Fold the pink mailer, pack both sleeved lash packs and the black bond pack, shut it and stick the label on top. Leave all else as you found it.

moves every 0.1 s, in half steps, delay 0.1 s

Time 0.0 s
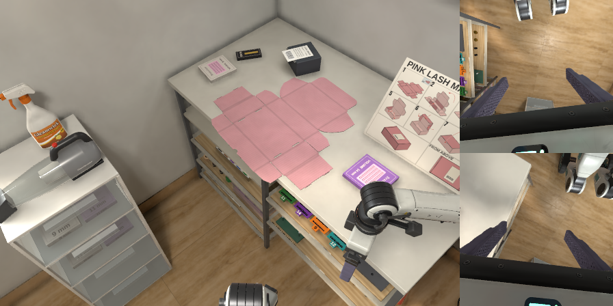C552 R559732344500600500447500415128e631686338 L493719293500600500447500415128e491666219

hold
R500496500 L500496500
R500488500e500488500 L500488500e500488500
R500476500e500474500 L500476500e500474500
R500464500e500464500 L500464500e500464500
R500454500e500456498 L500454500e502460500
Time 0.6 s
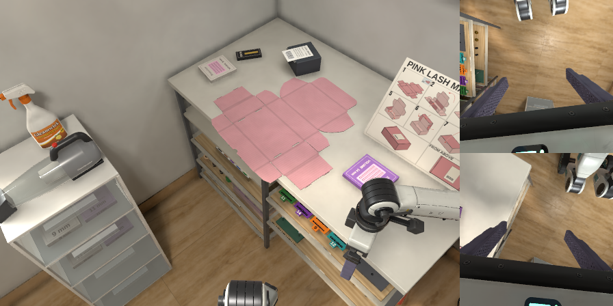C552 R559728344500600500447500415128e631683338 L493715293500600500447500415128e491663219

R500448500e498452498 L500448500e504458502
R500454500e500456500 L500454500e502458502
R500460500e500460500 L500460500e498458500
R500458500e500458500 L500460500e500458500
R500460500e500460500 L500460500e500460500
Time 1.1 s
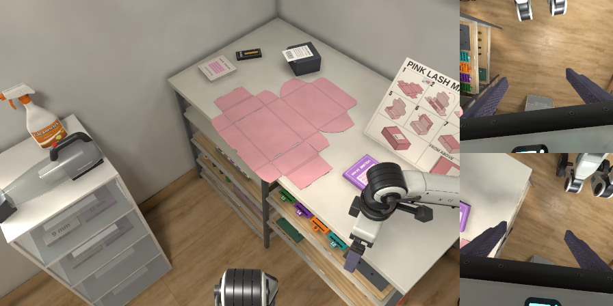C552 R559716344500600500447500415128e630671337 L493703293500600500447500415128e492652219

R500462500e500460500 L500460500e500460500
R500460500e500460500 L500460500e500460500
R500460500e500460500 L500460500e500460500
R500460500e500460500 L500462500e500460500
R500462500e500462500 L500462500e498460500
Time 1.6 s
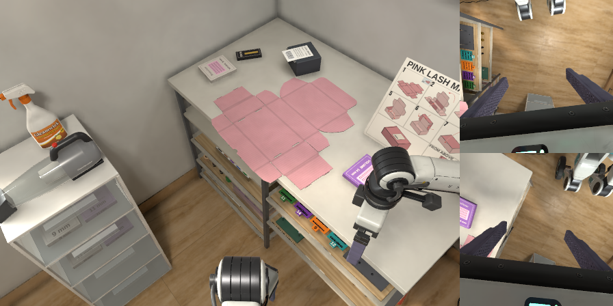C552 R559704344500600500447500415128e630660337 L493691293500600500447500415128e492641219

R500462500e500462502 L500462500e498460500
R500460500e500460500 L500458500e500458500
R500460500e500458500 L500460500e500458500
R500464500e500462502 L500464500e498460498
R500474500e502470504 L500474500e496464498
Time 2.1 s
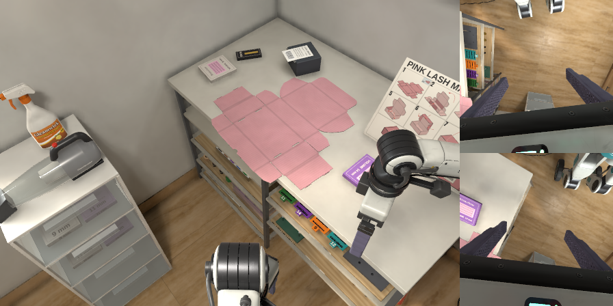C552 R559693344500600500447500415128e630648337 L493680293500600500447500415128e492629219

R500486500e500482502 L500486500e496478498
hold
hold
hold
R500498500
hold
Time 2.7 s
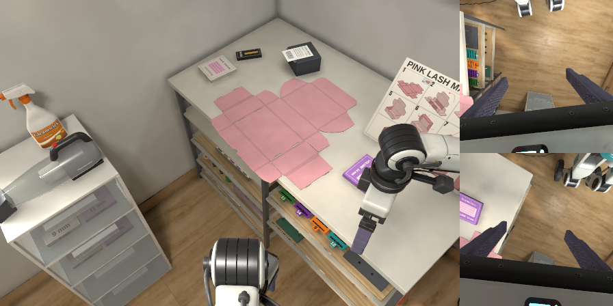C552 R559691344500600500447500415128e631644338 L493678293500600500447500415128e491624219

B502500499
B508500497
B516500495
B525500492
B533500488
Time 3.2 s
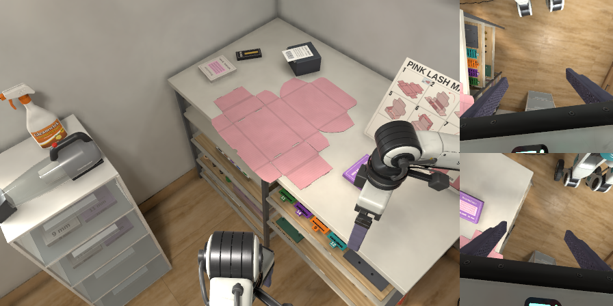C552 R556691346500600500446500416128e629644339 L490678296500600500446500416128e488624221

B541499485
B547499484
B553499482
B558499480
R500500500 B563499478
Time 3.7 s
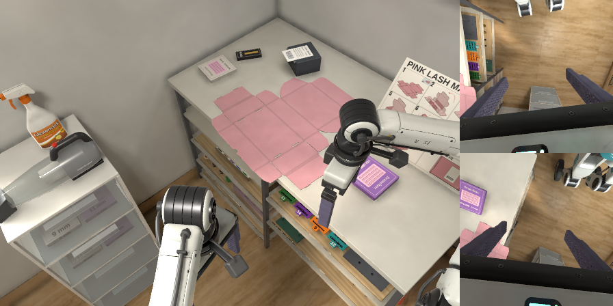C552 R543691361500600500441500419128e616644349 L474678315500600500441500420128e469624239

B566499477
B568498476
L500500502 B569498476
B569498476
B568499476
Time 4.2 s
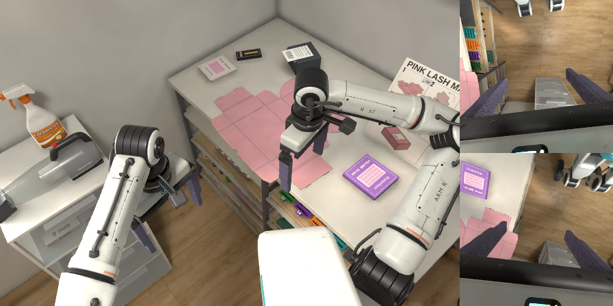C552 R526691385500600500434500425128e598644365 L453678346500600500434500425128e442624270

B566499476
B563499478
B558499480
B553499481
B548499483
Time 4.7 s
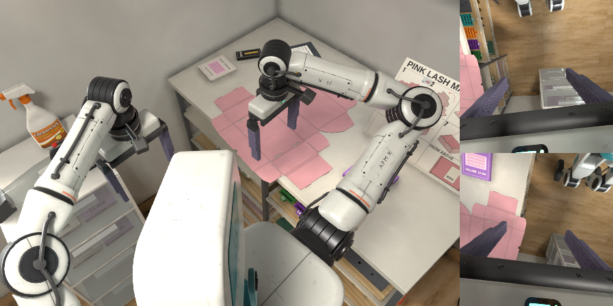C552 R512691408500600500428500431128e581644383 L435678375500600500427500431128e418624301

B541499485
R500500500 L500500498 B534499488
B526500491
B518500494
B509500497
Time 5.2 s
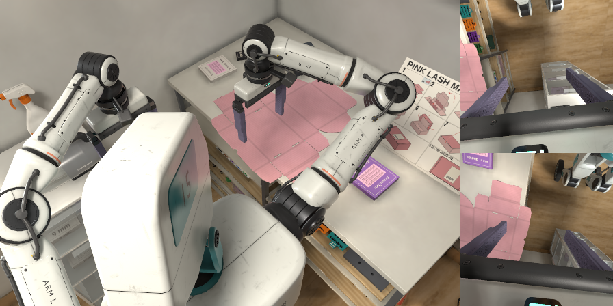C552 R505691422500600500425500434128e572644394 L427678392500600500424500435128e404624321

B505500496
B508500490
B518500479
L498502504 B528499468
R500502504 B538499458
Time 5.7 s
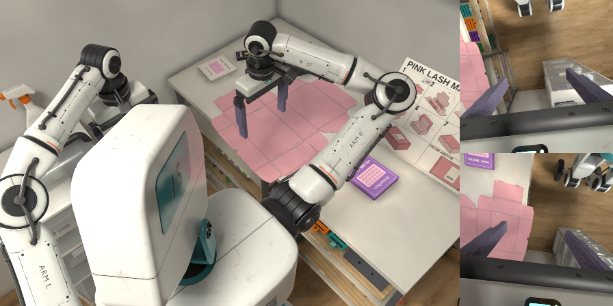C552 R507690425500600500421500438128e572644395 L427677399500600500421500438128e401624329

L502502504 B546498449
B552497441
B557496435
B562496429
B565496425
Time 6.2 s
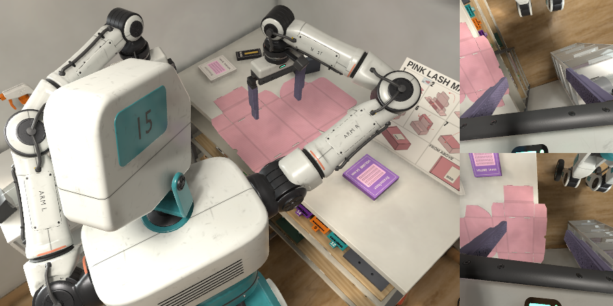C552 R518691439500600500410500457128e576645396 L435678432500600500410500457128e395624365

B567496423
R502500500 L502500500 B567495423
B566495424
B563495427
B560496431
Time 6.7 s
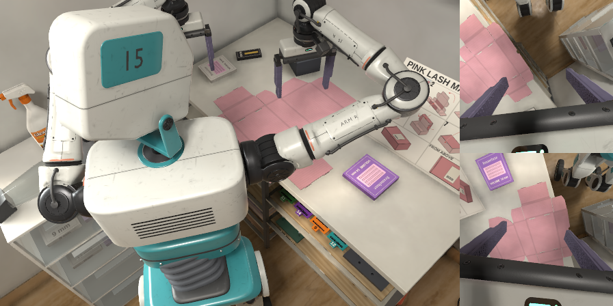C552 R538691454500600500401500485128e580645395 L457678471500600500401500485128e399624419

B555497436
B549497444
B542498452
R500500498 L500498498 B533499461
B524500471
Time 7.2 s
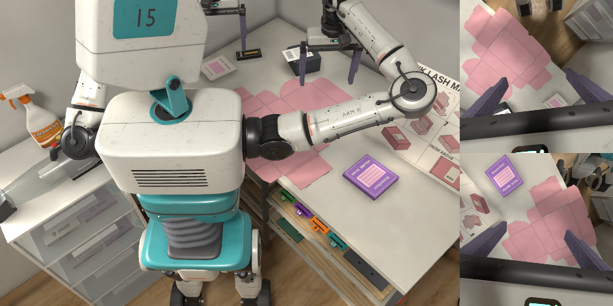C552 R556691460500600500400500507128e584645394 L480678495500600500400500507128e413624458

R498498498 L498498498 B515500483
R498498500 L496498498 B506500493
B501500493
B500500483
L502500498 B500500470
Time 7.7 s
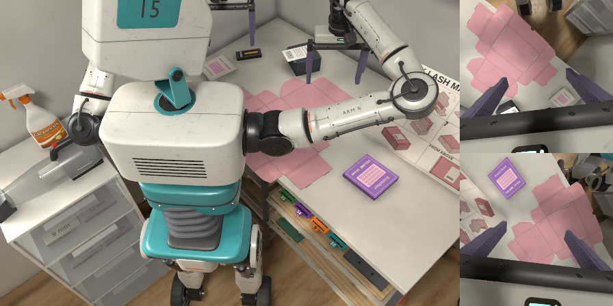C552 R560691459500600500401500512128e585644393 L486678498500600500401500513128e418624468

L504502500 B501500458
R502500498 B501500448
L502500500 B501500440
R500500498 B501500433
B502500428
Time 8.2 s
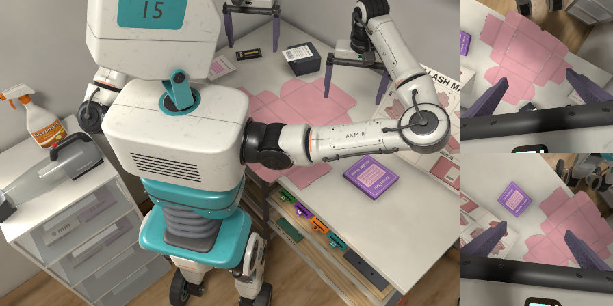C552 R571691438500600500405500531128e583644370 L506678490500600500405500531128e431624473

B502500425
L500500500 B501500424
R500500498 B501500426
B501500429
B501500435
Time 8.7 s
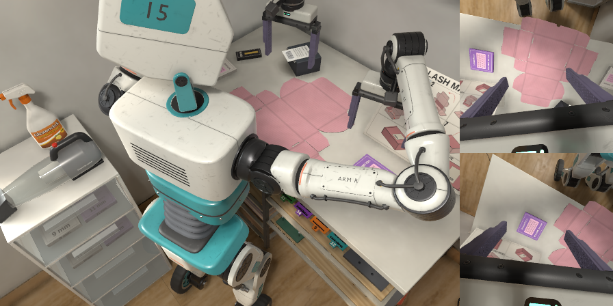C552 R579691403500600500417500556128e571645335 L531678471500600500418500557128e455625476

B501500442
B501500451
R500500502 B500500461
L498500502 B500500473
R500500502 B500500485
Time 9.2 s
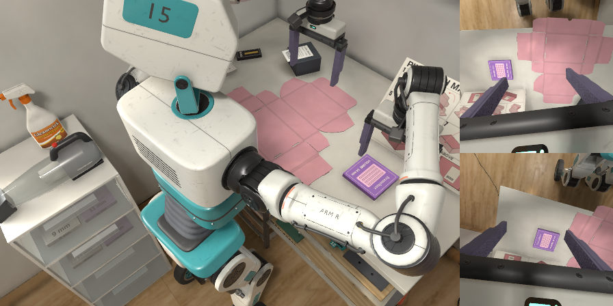C552 R578691379500600500430500571128e557645312 L544678455500600500430500572128e472625474

R500500504
L500500502
hold
hold
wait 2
L498504506
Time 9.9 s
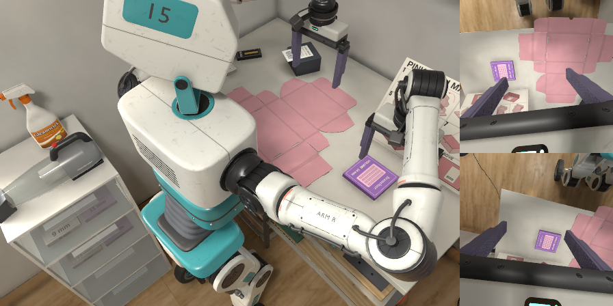C552 R578691378500600500431500572128e555644309 L545678454500600500431500573128e474624474

L494510514498502502500
L488520524496502502500
L485528536496502502500e489518546
L479536544494504504500e487528558
L473546550492504504500e481534566
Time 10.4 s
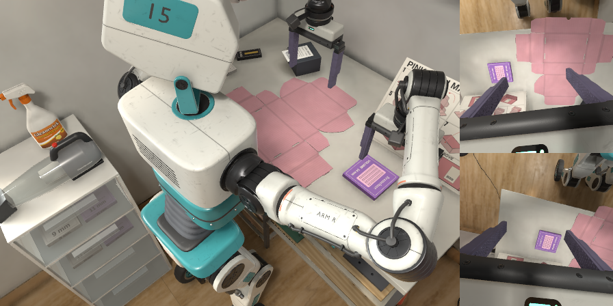C552 R578691377500600500431500572128e555644309 L543682459499600498432501574128e472626480

L467554557492504504500e473542572
L459562561492506504500e467550579
L453570563492508502500e459558581
L447576565492506500500e449566581
L439582563494506500500e441572577
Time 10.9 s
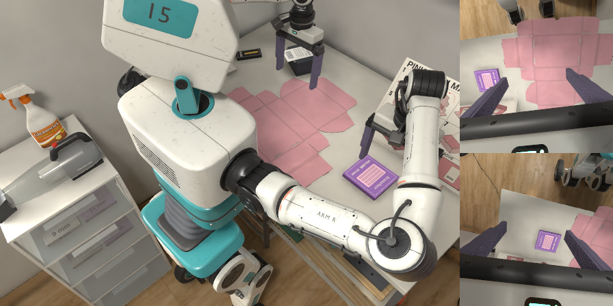C552 R578691378500600500431500572128e555644309 L533698475495599490436504577128e464639501

L431584559494506500500e431576571
L427586555494506498500e421580563
L423584551498504496500e413580553
L417582543500504496500e409574541
L413578537500502496500e406570529
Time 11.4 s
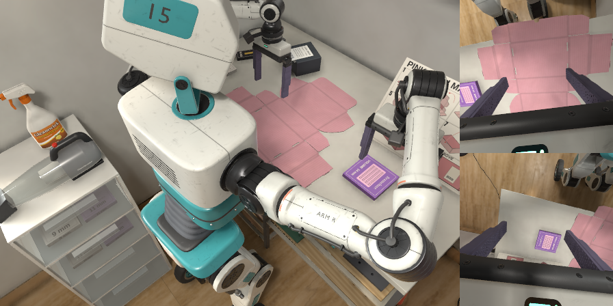C552 R578691378500600500431500572128e555644309 L514721491497599486441510580128e444660520

L413572533502502496500e402564520
Re500498500 L414564527506502496500e404554509
L414556521506502498500e410546499
L418548515506502500500e416536493
L426538513508502500500e424526489
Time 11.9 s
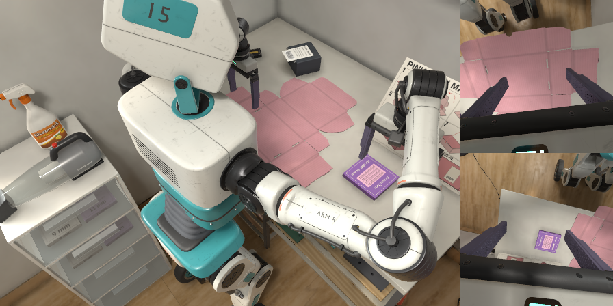C552 R578691378500600500431500572128e555644309 L490740499501599489443510581128e416677525

L434530509508500500500e432518487
L442524505506500500500e438508487
L452518503506502500500e452506487
L464512503506502500500
L476508500
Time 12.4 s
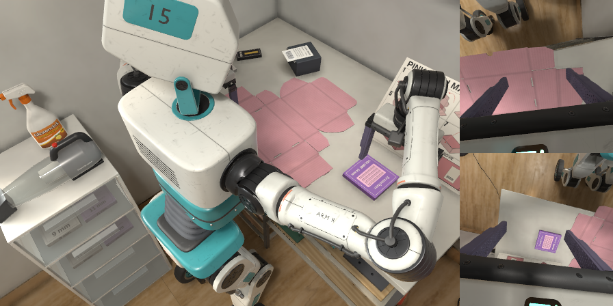C552 R578691378500600500431500572128e554644309 L473748502503600495444505583128e398681521

L486504500502500502500
L496502500
hold
hold
hold
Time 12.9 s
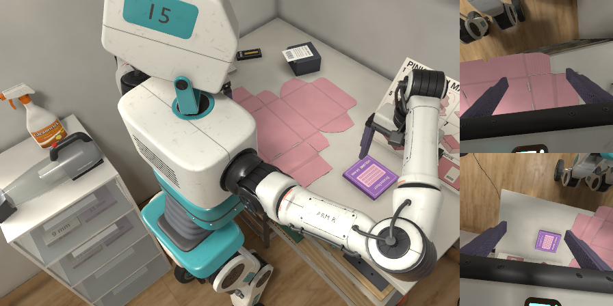C552 R578691378500600500431500572128e554644309 L469749502502600497444503583128e395681520

hold
R496502504502502502500
R492504508504506504500
R488506514508508508500
R482506520510512510500
R478506524512516514500
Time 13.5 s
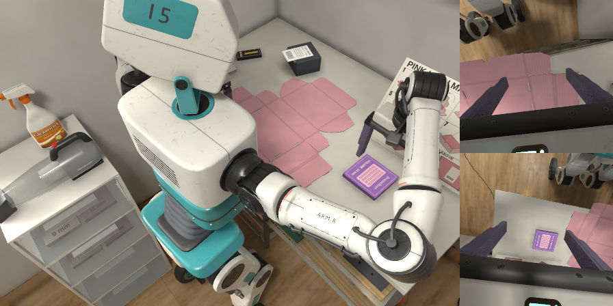C552 R576692380496600504435494575128e555645309 L469749502502600497444503583128e395681520

R472506528516520518500e500514492
R469506534518524522500
R463502541518526526500
R459498547518528530500
R455492551519532536500e504526492
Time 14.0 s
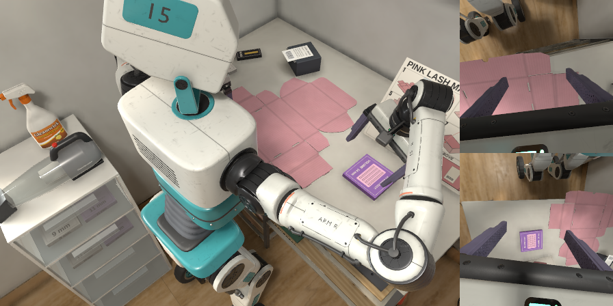C552 R567693389479595522456471585128e555650307 L469749502502600497444503583128e395681520

R451486553521536542500e504530494
R451480557519538548500e504536490
R451470559517540554500e508540496
R455462561515540562500e508544496
R461454561513540570500e510548500
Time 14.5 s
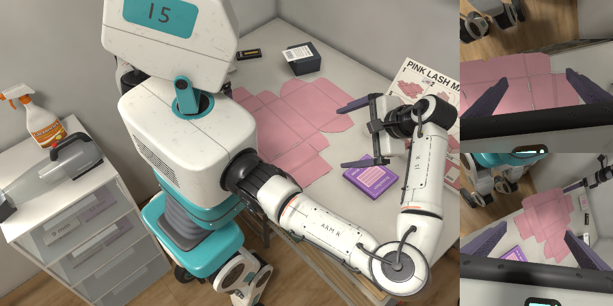C552 R554687405454574549507448585128e557658306 L469749502502600497444503583128e395681520

R469448562507542578500e510552500
R479446562501542586500e514558504
R495450564497540594500e514562512
R511460566492536600500e516566516
R525478566486530602500e514564518
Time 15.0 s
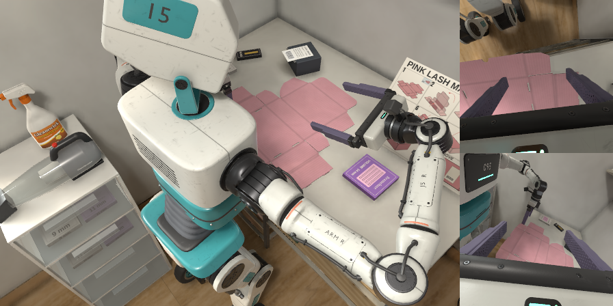C552 R548674422437527573571481568128e560672306 L469749502502600497444503583128e395681520

R533496567484524598500e514562524
R535516569477520594500e514554528
R533532571473516592500e512552530
R527546576469512592500e513550534
R519562580465508595500e513548540
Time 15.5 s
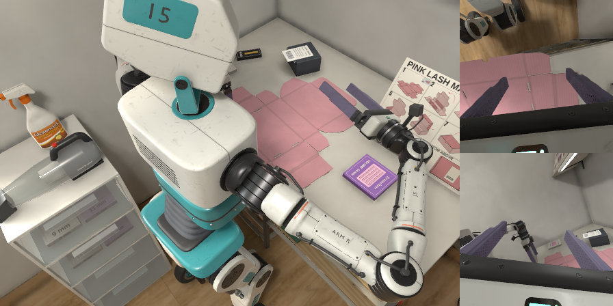C552 R557676441447488584562562548128e564689314 L469749502502600498444503583128e395681520

R509576582461504595500e513544544
R495588584457500593500e513542548
R479600584453498591500e513538552
R463614583449498589500e511534554
R449624579445498587500e511528558
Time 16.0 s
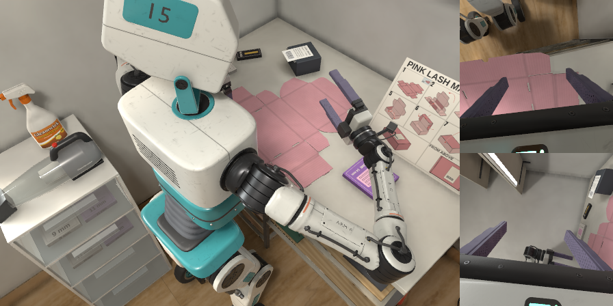C552 R556699464463482591485598513128e568702328 L469749502502600498444503583128e395681520

R435630575439498587500
R427628573433500589500
R433612567429508589500
R443590555427516585500
R453568541431522577500
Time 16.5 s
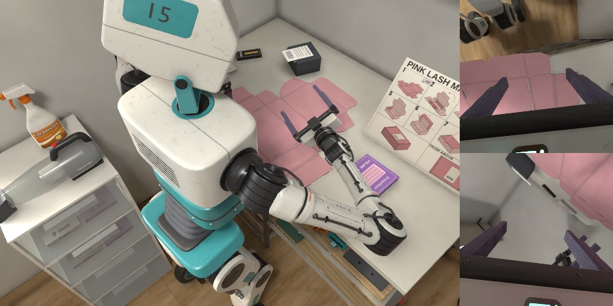C552 R538732485470510595416544469128e571709347 L469749502502600498444503583128e395681520

R458550527435526569500e511486558
R462540513439526561500e511480554
R462532499441528555500e511478552
R460528485443528549500e507478550
R458526473443528543500e505476548
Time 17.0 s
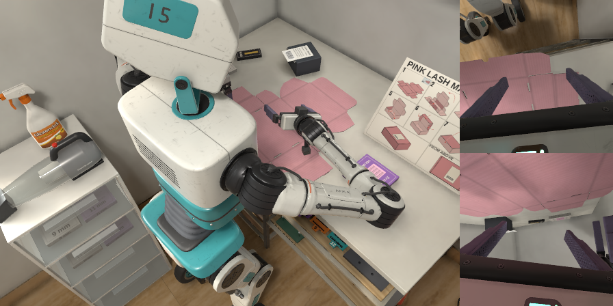C552 R526744489475547585405471488128e574705362 L469749502502600497444503583128e395681520

R457524463445528535500e505474546
R459524451446526529500e503476544
R463520443448526523500e503474540
R467516435450526517500e501474538
R471514430452524511500e499476536
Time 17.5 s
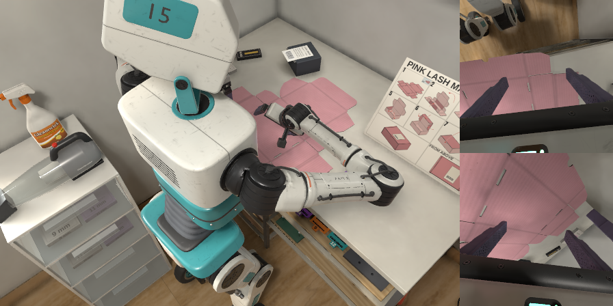C552 R515750476476577559420450534128e575699374 L469749502502600497444503583128e395681520

R477510428454522507500e499478534
R485506428458522503500e498478530 L500500500
R491502430462520499500e496476530
R495500434466518495500
R499496438470518492500
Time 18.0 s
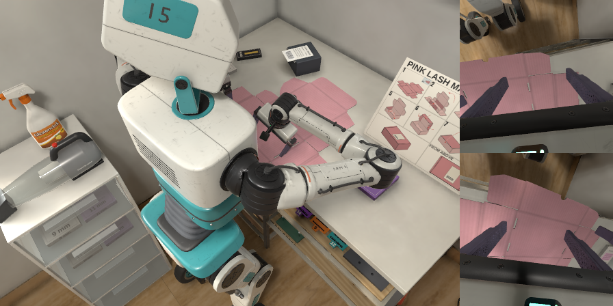C552 R511752457483594530433467567128e574693382 L469749502502600497444503583128e395681520

R503494444472516492500
R505494450476512492500
R507494456480510492500
R505492462484508492500
R506492470488508492500
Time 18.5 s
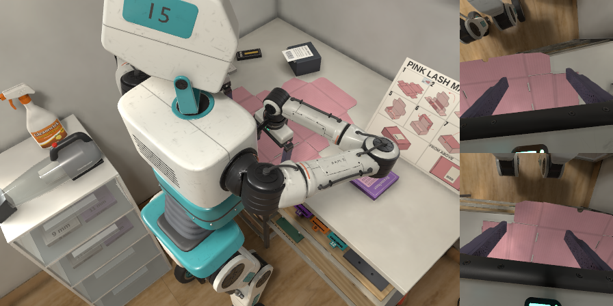C552 R512750442493599509441489580128e574688388 L469749502502600497444503583128e395681520

R506494478492506492500
R504496484494504496500
R502498492496502498500
hold
hold
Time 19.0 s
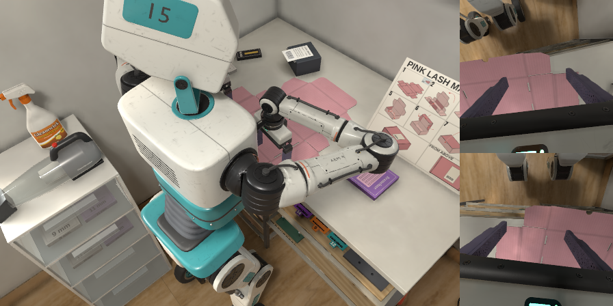C552 R513749438498600503444496583128e573686390 L469749502502600497444503583128e395681520

R500530502500500500462 L500528500500500500462
R498560502 L500558500
R498570502498498500500 L500570500
R498566504 L500566502
R498558502 L498556502
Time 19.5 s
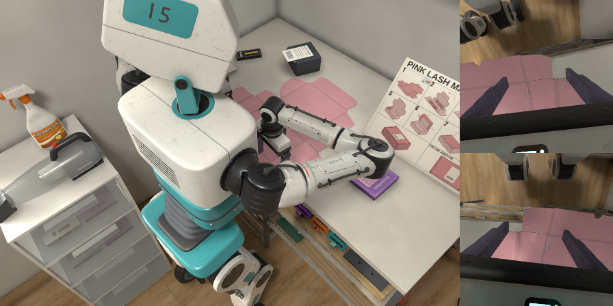C552 R512761438498600502444497583107e572692389 L470761502502600497444503583116e395684520

R500546500 L500544500
R502532500 L500532500
R502520500 L500520500
R500510500 L500512500
R500506500 L500508500
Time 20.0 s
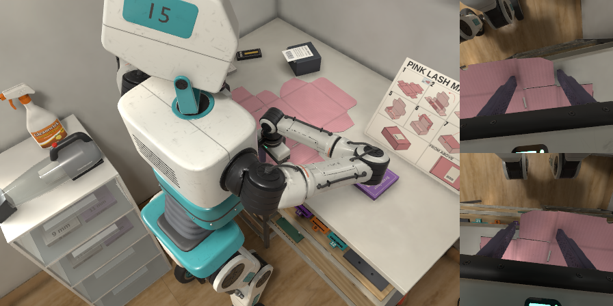C552 R512771439498600502444497583090e571698388 L469771502502600497444503583090e396688519

R500506500 L500504500
hold
hold
R496506506 L506502494
R490506512 L510502488
R490506514 L510502488
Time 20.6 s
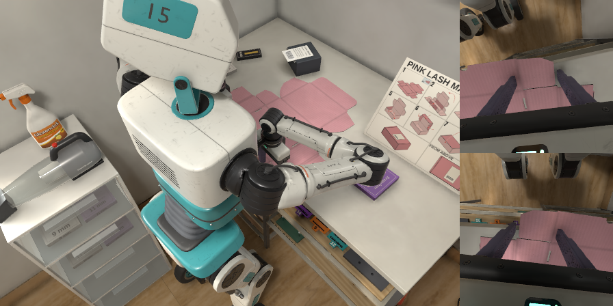C552 R512771439498600503444497583089e570698389 L470771502502600498444503583090e397689520

R492504512 L508502488
R494502508494500496500 L506498490504500504500
R494500508490500492500 L506496490508500508500
R494498508488500492500 L506496490510500508500
R494498510488500492500 L508494490510500506500
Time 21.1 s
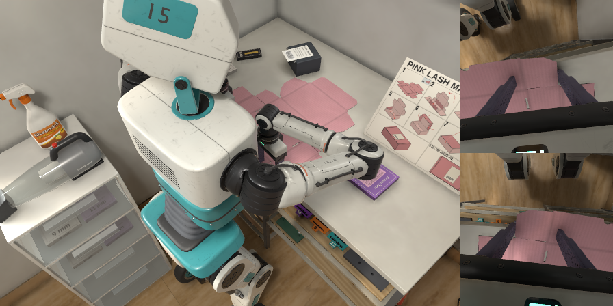C552 R511770440502600498444503583090e568698394 L470770501498600503444497583091e401690520

R492492510492500494500 L508490490506500504500
R494486512 L510484486
R502474510506496504500e512480494 L516472472492496494500
R512462508514492510500 L521462456486492490500
R516460506516488514500 L529464446484490488500
